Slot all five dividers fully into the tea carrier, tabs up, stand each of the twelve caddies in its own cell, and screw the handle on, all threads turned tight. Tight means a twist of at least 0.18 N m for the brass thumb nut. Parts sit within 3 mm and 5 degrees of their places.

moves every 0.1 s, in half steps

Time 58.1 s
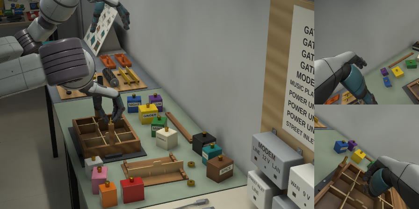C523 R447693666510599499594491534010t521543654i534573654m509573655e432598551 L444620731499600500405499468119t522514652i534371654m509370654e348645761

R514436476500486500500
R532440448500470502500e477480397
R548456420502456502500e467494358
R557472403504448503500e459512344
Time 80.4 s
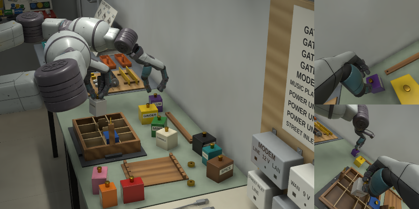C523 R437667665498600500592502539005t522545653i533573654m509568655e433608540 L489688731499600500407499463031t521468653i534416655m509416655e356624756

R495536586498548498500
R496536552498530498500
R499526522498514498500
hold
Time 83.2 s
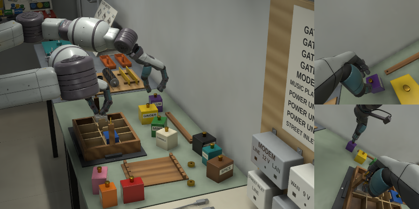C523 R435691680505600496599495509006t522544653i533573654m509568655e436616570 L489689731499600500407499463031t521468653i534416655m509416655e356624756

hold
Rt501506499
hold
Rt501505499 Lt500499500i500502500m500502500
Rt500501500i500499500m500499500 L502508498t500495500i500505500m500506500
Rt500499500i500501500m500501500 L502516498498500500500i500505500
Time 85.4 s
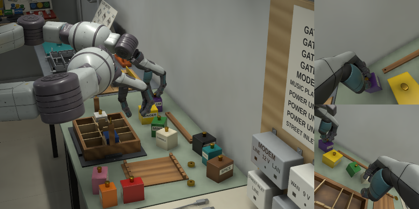C523 R476680646503600498597497525032t522532653i534584654m509584654e431615526 L490694730499600499407498463007t521458653i534431655m509431655e356627756

R592500423502492500500e480514434 L488424486500512500500
R592502423502492500500e480514442 L474410474500524500500
R590502423502490500500 L456410455500542500500
R592502425502490500500 L442426439498558500500
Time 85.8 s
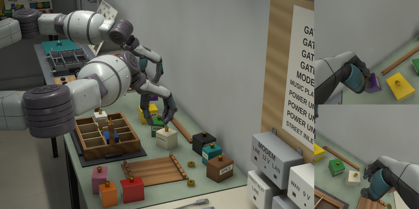C523 R496681629502600499595498532031t522532653i534584654m509584654e427618514 L484676724499600500402499481007t521458653i534432655m509431655e351620759

R592506425500490500500e487514468 L435450432498566500500e455494530
R594506425500492500500e489510476 L434470429498568502500e464502523
R594506425502492500500e493514481 L432484427498570502500e469514520
R592510423502490500500e496516487 L432492425498570502500e478520515
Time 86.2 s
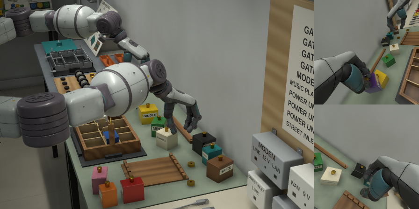C523 R517682613501600499592500538031t522532653i534584654m509584654e425621509 L470668709500600501405500531007t521458653i534432655m509431655e342620765

R592510423500490500500e501516496 L430504425498570502500e489526508
R592510425500492500500e505518507 L432508425497570504500e497526504
R587518430500492500500e508524513 L436516430497566504500
R580518437500492500500e508522517 L443520435497560504500
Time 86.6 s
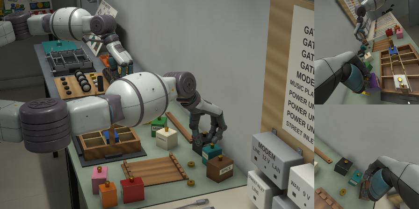C523 R534684598500600499590501544031t522532653i533584654m509584654e426625510 L457669694500600501428500569007t521458653i534432655m509431655e341626766

R558520452500494500500e506518515 L455524451497546504500
R537516471 L473518468498530502500
R514512488 L484512485498516502500
R502502498500500498500 L495504495
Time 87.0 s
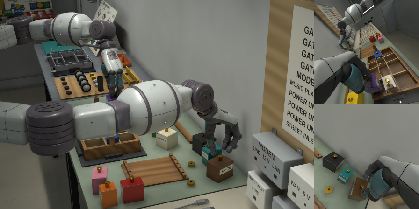C523 R545688589499600499588501548031t522532653i533584654m509584654e428628513 L448674685500600500452500588007t521458653i534432655m509431655e342630765

hold
hold
L498506500499500506500
L498514500499500510500
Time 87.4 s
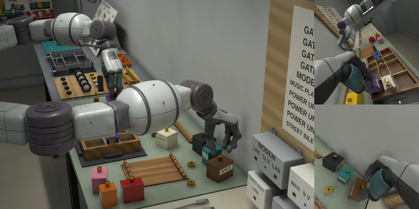C523 R545688589500600500588500548031t522532653i533584654m509584654e428628513 L448674685498600499453500588007t521458653i534432655m509431655e343630765

L500522500
L500526500
R500500500 L500526500
L498522500
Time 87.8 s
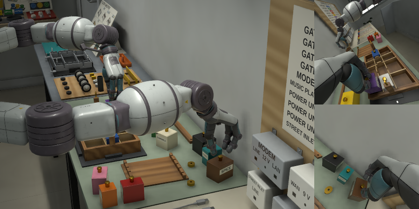C523 R545688589500600500588500548031t522532653i533584654m509584654e428628513 L448679685495600499453499588007t521458653i534432655m509431655e344633765

L500518500
L500516500
L500510500
hold
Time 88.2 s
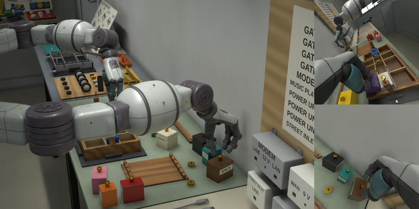C523 R545688589500600500588500548031t522532653i533584654m509584654e428628513 L448683685495600499453499588007t521458653i534432655m509431655e344634765

hold
L500512500
L500526500e500504500
L500534500
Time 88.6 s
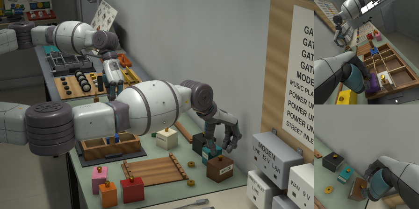C523 R545688589500600500588500548031t522532653i533584654m509584654e428628513 L448686685495600499452499588007t521458653i534432655m509431655e343635765

L500530500
L500524500
L500514500
L500506500
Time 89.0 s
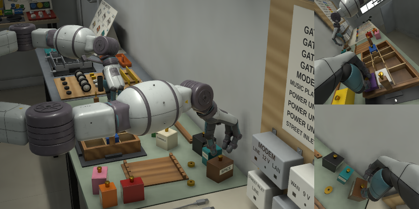C523 R545688589500600500588500548031t522532653i533584654m509584654e428628513 L448691685495600499453499588007t521458653i534432655m509431655e343637765

hold
hold
R500510500t500503500i500497500m500496500 L500502500t500497499i500502499m500501500
R500518502t500505500i500496500m500495500 Lt500499500i500499500m500501500
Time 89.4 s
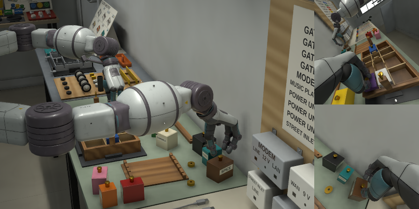C523 R545689589500600500588500548029t522533653i534582654m509582655e428629513 L448691685495600499452499588007t521459653i534432655m509431654e343637765

R500524502i500496500m500495500 Lt500501500m500499500
R502524500t499504500i500496500m500495500 Lt500501500
R502524500t499504500i500496500m500495500 Lt500501500i500499500m500498500
R500518500t500504500i500496500m500495500 L500498500t500501500i500498500m500498500
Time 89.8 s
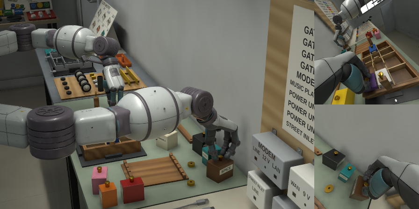C523 R545694589500600500588500548018t521539653i534577654m509576655e428631513 L448691685495600499452499588009t521460654i534430655m509430654e343637765

R500510500t500504500i500496500m500495500 L500482500t500505500i500494500m500493500
Rt500505500i500496500m500495500 L506464503t500508500i500487500m500487500
Ri500495500m500495500 L536462519500502500500t500510500i500487500m500487500e522482487
Rt500499500i500495500m500495500 L569474537500504498500t500506500e547488473
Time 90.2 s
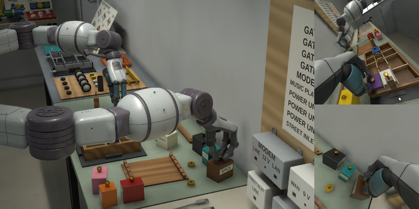C523 R545695589500600500588500548008t521543653i534572655m509570655e428632513 L453684688496600499453499589031t521469654i534418655m509417654e345635764

Ri500495500m500499500 L596488549500506498500t500502499m500497500e558498462
R502504500t500504499i500500499m500499499 L603498554502506498500t500499500e570506452
Rt501509498i500500499m500499499 L601508552503506496500t500498500e573508446
Rt501507498 L590518546503506496500i500501499e565506447
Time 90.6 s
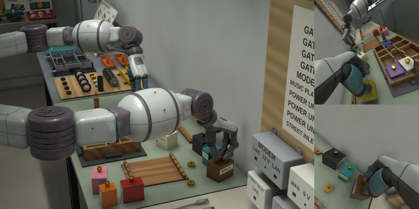C523 R545695589500600500588500548007t522544653i534572654m509569654e428632513 L475684699497600498458500591032t521468653i534416655m509416654e359636754

Rt500504499 L564524534503504496500
R500496500 L537526520
R500478500 L515518508
R498456502t500504499e500478500 L504506503
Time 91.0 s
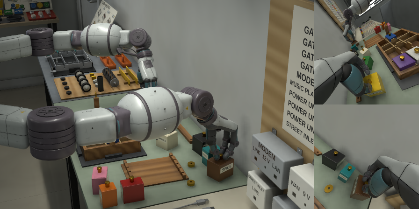C523 R545694589500600500588500548007t521544653i534572654m509569655e428631513 L482689702498600499459500591031t521468653i534417654m509416654e367638747

R495422503500498500500e498464500
R489400508500496500500m500498499e498458500
R463404529500486500500t500505499i499498500e493460491
R437424553500476502500e490470486
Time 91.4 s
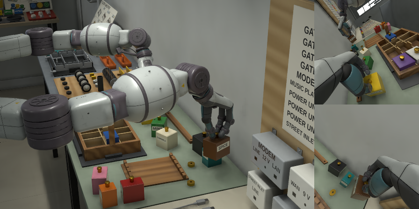C523 R540673594500600500584500554006t522544653i534572655m509569654e427623512 L482688703499600500459500591031t521468653i534417654m509416654e366638748

R423448569500470502500i499497499e495480491
R414466576500466502500m499497499e495488491
R409482579500464502500e495494491
R407486581500464502500
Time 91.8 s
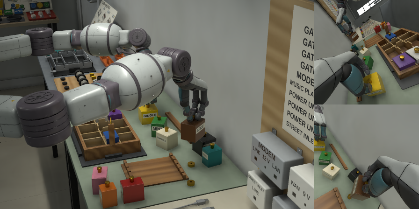C523 R521666610500600499568500573006t521544653i534572654m508568654e426620510 L482688703499600500459500591031t521468653i534417654m509416654e366638748

R407494581502464502500
R407498581502464502500e505506509
R407502581502464502500e508502515
R407504583502464502500e511504522
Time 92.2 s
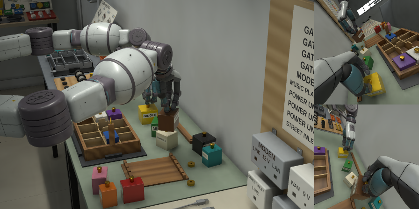C523 R501666628500600500546500589006t521544653i534572654m508568654e426620511 L482688703499600500459500591031t521468653i534417654m509416654e366638748

R407510581502464502500e511510522
R407510581500464502500e514510530
R407512581500464502500e515510535
R407512583502464502500e518510543
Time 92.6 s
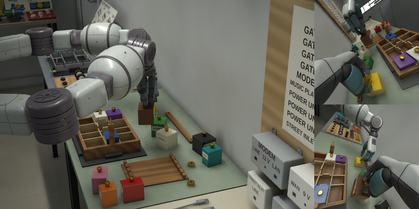C523 R481668645501600499521500598006t521544653i534572654m508568654e429622517 L482688703499600500459500591031t521468653i534417654m509416654e366638748

R407518581502464502500e518514545
R409516581502466502500e519514551
R414520576500468502500e518514555
R421524569500470502500e516518553
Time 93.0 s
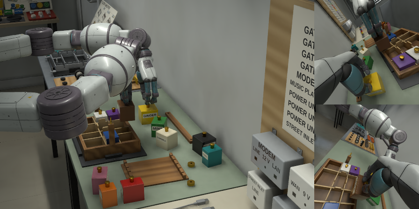C523 R462671663500600500496500600006t521544653i534572654m508568654e433624528 L482688703498600500459500591031t521468653i534417654m509416654e366638748

R442518552502476502500e512512542
R463518531500484502500
R484506514
hold
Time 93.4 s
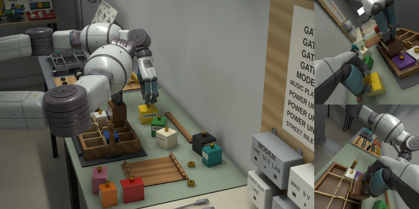C523 R455674669500600499486501599006t521544653i534572654m508568654e435626535 L482688703499600500459500591031t521468653i534417654m509416654e366638748

R500500500502500500500
hold
hold
R502502498502504498500
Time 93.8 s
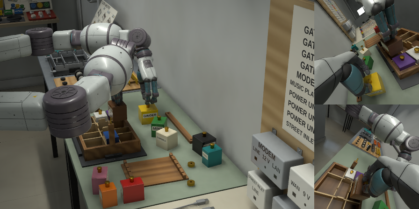C523 R455675669500600500486500599006t521544653i534572654m508568654e435627534 L482688703499600500459500591031t521468653i534417654m509416654e366638748

R503506496504508499500
R503510496504506499500
R503516496502504498500
R500520498
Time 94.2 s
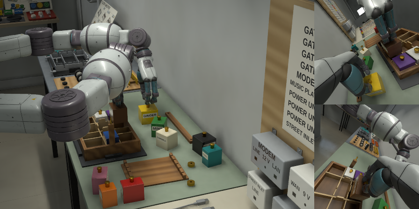C523 R455677668501600502491498600006t521544653i534572654m508568654e434628532 L482688703499600500459500591031t521468653i534417654m509416654e366638748

R498520500
R498520500
R498520500
R498518500
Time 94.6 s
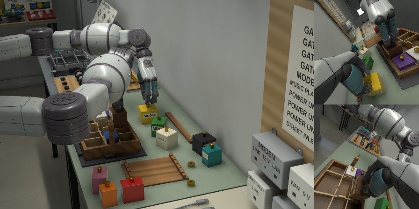C523 R455682668501600502491498600006t521544653i534572654m508568654e434630531 L482688703499600500459500591031t521468653i534417654m509416654e366638748

R498514500
R500508500
hold
hold
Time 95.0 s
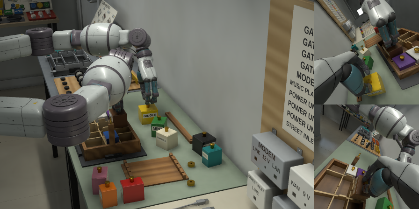C523 R455683668501600502491498600006t521544653i534572654m508568654e434631531 L482688703499600500459500591031t521468653i534417654m509416654e366638748

hold
R500512500e499500496
R500526500e500506500
R500532500e500514500
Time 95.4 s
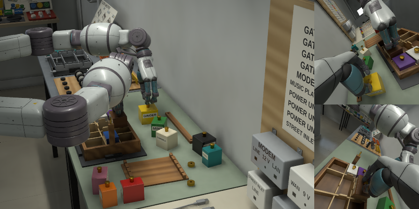C523 R455687668501600502491498600006t521544653i534572654m508568654e434632531 L482688703499600500459500591031t521468653i534417654m509416654e366638748

R500532500e500516500
R500524500e500510500
R498516500
hold
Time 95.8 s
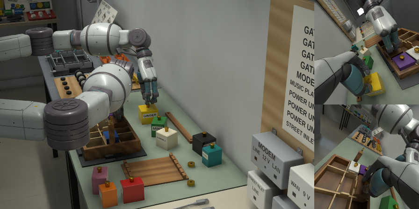C523 R455691668501600502491498600005t521544653i534572654m508568654e434634531 L482688703499600500459500591031t521468653i534417654m509416654e366638748

hold
hold
hold
R500502500t500502500i500498500m500499500 L500508500t500496500i500502500m500503500
Rt501500500i500499500m500499500 L500516500t500495500i500503500m500505500
